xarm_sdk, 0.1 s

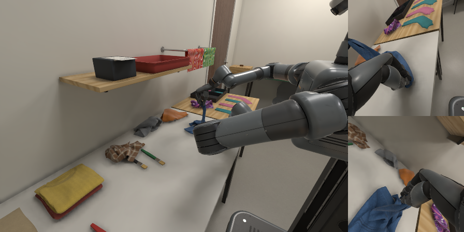R 561 -189 969, 0 -2 -100, 100 6 0, 0, tips 14 34 124, 24 47 124, 6 51 126, -13 48 121. L 350 -150 831, -9 0 -100, -67 74 6, 0, tips 13 -41 123, 23 -46 124, 6 -53 127, -13 -47 121. Base. Camera 232 672 1317, 47 -77 -43, -85 -53 2
right.set_servo_cartesian([560.8, -188.6, 969.2, -180.0, 1.3, 93.3])
right.set_gripper_position(0)
right.move_thumb(14.3, 33.8, 124.3)
right.move_index(23.5, 47.4, 123.8)
right.move_middle(5.6, 50.7, 126.3)
right.move_ring(-12.6, 47.7, 121.2)
left.set_servo_cartesian([350.1, -150.2, 831.2, 176.4, -3.8, -137.8])
left.set_gripper_position(0)
left.move_thumb(12.5, -40.9, 122.7)
left.move_index(23.4, -46.5, 123.5)
left.move_middle(5.6, -53.1, 127.4)
left.move_ring(-12.6, -47.4, 121.3)
base.move(0.0, 0.0, 0.0)

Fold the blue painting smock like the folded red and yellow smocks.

right.set_servo_cartesian([558.4, -202.2, 979.0, -179.9, 0.6, 94.8])
right.move_thumb(19.5, 58.6, 115.6)
right.move_index(22.6, 36.2, 118.5)
right.move_middle(5.6, 41.5, 121.4)
right.move_ring(-13.2, 47.6, 121.2)
left.set_servo_cartesian([350.2, -150.1, 831.2, 176.4, -3.8, -137.7])
left.move_thumb(22.9, -79.7, 99.5)
left.move_index(21.7, -25.7, 111.7)
left.move_middle(5.6, -35.1, 117.6)
left.move_ring(-12.2, -48.2, 120.8)
